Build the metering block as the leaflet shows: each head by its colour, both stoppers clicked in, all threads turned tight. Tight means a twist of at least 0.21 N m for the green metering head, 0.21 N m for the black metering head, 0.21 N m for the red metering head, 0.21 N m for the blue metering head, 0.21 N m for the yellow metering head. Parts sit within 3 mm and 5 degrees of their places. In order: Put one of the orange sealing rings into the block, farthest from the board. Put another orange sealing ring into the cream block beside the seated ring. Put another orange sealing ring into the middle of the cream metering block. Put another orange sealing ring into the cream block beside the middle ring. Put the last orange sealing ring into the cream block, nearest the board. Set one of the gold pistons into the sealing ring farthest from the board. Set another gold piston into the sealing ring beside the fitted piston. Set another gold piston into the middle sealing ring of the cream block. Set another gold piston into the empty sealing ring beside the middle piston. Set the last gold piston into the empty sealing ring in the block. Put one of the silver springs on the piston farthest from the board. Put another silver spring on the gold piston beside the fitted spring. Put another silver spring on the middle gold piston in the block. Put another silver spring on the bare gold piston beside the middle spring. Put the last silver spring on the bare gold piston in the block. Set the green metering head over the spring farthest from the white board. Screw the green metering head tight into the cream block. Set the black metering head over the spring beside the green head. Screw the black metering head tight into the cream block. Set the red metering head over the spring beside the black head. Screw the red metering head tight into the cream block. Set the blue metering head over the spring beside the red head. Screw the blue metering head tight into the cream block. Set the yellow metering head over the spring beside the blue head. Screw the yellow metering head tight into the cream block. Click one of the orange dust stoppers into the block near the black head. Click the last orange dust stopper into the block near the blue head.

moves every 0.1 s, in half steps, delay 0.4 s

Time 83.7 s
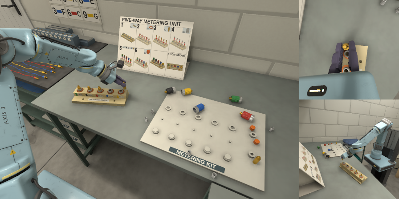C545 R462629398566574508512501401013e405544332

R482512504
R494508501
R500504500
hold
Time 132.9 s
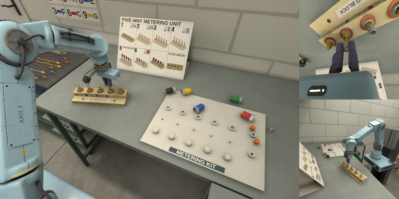C545 R442633403500600501409500541012e417545335

R500504500
R500504500
hold
hold
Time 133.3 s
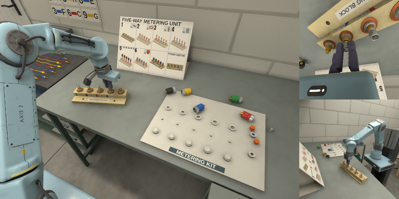C545 R442636403501600500409501541012e416546336

R500502500500500500507
hold
R500500500
hold
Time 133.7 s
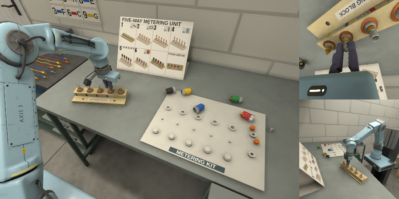C545 R442637403501600501409501541012e416546336

R500498500
R498494502
R498484502500502500500
R502468500
R515460493502512498500
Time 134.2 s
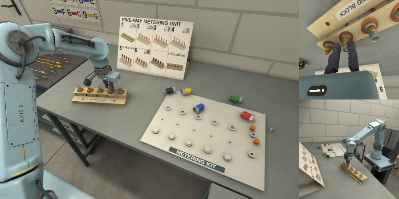C545 R442637403501600500409501541019e416546336

R537464485504530496500
R554476479504544496500
R566484476504550496500
R572490471506552495500
